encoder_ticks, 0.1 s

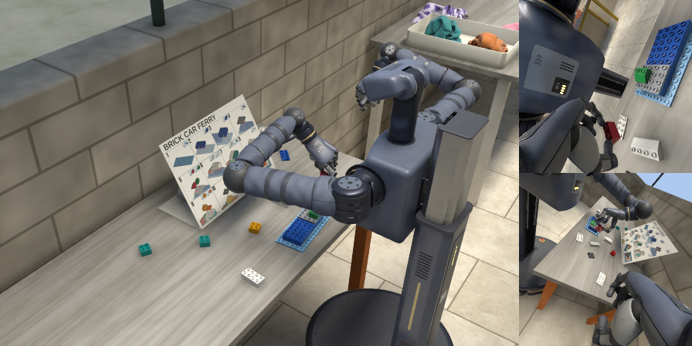R joints 88 95 -72 104 129 -91 -65, 360 -419 163, 0 0 -100, 18 98 0, 21, tips 17 22 106, 17 72 108, 7 44 74, -10 40 66, -21 39 60. L joints 85 16 -80 106 130 -90 -112, 296 -41 104, -13 -38 -92, 96 -28 -2, 16, tips 17 -25 107, 17 -67 108, 6 -45 63, -10 -43 56, -22 -42 51. Torso joints 505. Base. Camera -473 1303 1177, 51 -64 -57, -79 -62 0
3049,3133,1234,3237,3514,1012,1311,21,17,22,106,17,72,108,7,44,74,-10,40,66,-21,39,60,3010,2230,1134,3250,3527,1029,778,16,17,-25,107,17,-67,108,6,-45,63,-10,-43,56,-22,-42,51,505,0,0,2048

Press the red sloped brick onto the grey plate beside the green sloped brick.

3049,3133,1234,3237,3514,1012,1312,21,17,23,106,17,72,108,7,44,74,-10,40,66,-21,39,60,3010,2231,1134,3251,3527,1030,778,1,19,-42,99,20,-51,100,6,-45,63,-11,-43,56,-22,-42,50,505,0,0,2119
